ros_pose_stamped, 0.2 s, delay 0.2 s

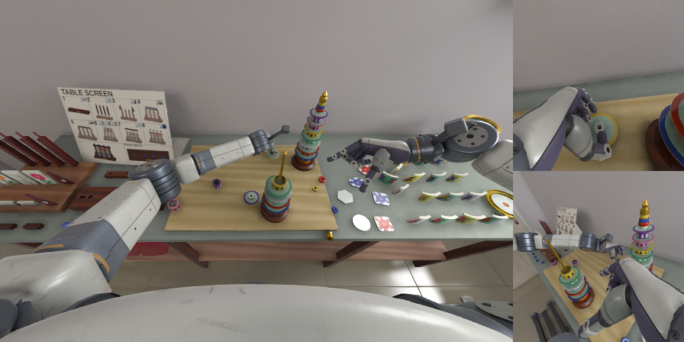R 405 -237 241, -36 66 -66, 88 47 -1, 70, tips 15 -12 123, 16 101 125, 6 43 74, -10 40 66, -21 39 60. L 682 -80 39, 12 -45 -88, -97 -26 0, 23, tips 17 -20 106, 17 -73 107, 6 -44 74, -10 -40 66, -21 -39 60. Base. Head 0 52. Camera 125 0 600, 62 0 -79, 0 -100 0
right_pose: {position: {x: 0.4048, y: -0.2367, z: 0.2411}, orientation: {x: -0.471, y: -0.781, z: -0.208, w: 0.355}}
right_gripper: {position: 0.0697}
right_thumb: {thumb_x: 0.0150, thumb_y: -0.0124, thumb_z: 0.1230}
right_index: {index_x: 0.0156, index_y: 0.1012, index_z: 0.1252}
right_middle: {middle_x: 0.0064, middle_y: 0.0435, middle_z: 0.0742}
right_ring: {ring_x: -0.0099, ring_y: 0.0398, ring_z: 0.0663}
right_little: {little_x: -0.0211, little_y: 0.0392, little_z: 0.0597}
left_pose: {position: {x: 0.6825, y: -0.0804, z: 0.0391}, orientation: {x: 0.769, y: -0.592, z: 0.193, w: 0.146}}
left_gripper: {position: 0.0230}
left_thumb: {thumb_x: 0.0170, thumb_y: -0.0205, thumb_z: 0.1062}
left_index: {index_x: 0.0168, index_y: -0.0734, index_z: 0.1073}
left_middle: {middle_x: 0.0064, middle_y: -0.0435, middle_z: 0.0743}
left_ring: {ring_x: -0.0097, ring_y: -0.0402, ring_z: 0.0662}
left_little: {little_x: -0.0213, little_y: -0.0392, little_z: 0.0598}
base: {forward: 0.0000, left: 0.0000, turn_left: 0.000}
head: {pan: 0.002, tilt: 0.908}

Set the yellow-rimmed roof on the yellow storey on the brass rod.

right_pose: {position: {x: 0.4047, y: -0.2368, z: 0.2413}, orientation: {x: -0.471, y: -0.781, z: -0.208, w: 0.355}}
right_gripper: {position: 0.0700}
right_thumb: {thumb_x: 0.0151, thumb_y: -0.0126, thumb_z: 0.1231}
right_index: {index_x: 0.0157, index_y: 0.1054, index_z: 0.1235}
right_middle: {middle_x: 0.0057, middle_y: 0.0439, middle_z: 0.0743}
right_little: {little_x: -0.0215, little_y: 0.0390, little_z: 0.0599}
left_pose: {position: {x: 0.6820, y: -0.0800, z: 0.0151}, orientation: {x: 0.769, y: -0.592, z: 0.192, w: 0.146}}
left_gripper: {position: 0.0176}
left_thumb: {thumb_x: 0.0170, thumb_y: -0.0246, thumb_z: 0.1062}
left_index: {index_x: 0.0169, index_y: -0.0689, index_z: 0.1073}
left_middle: {middle_x: 0.0064, middle_y: -0.0435, middle_z: 0.0736}
left_ring: {ring_x: -0.0097, ring_y: -0.0402, ring_z: 0.0654}
left_little: {little_x: -0.0216, little_y: -0.0393, little_z: 0.0595}
base: {forward: 0.0000, left: -0.0001, turn_left: 0.000}
head: {pan: 0.003, tilt: 0.908}
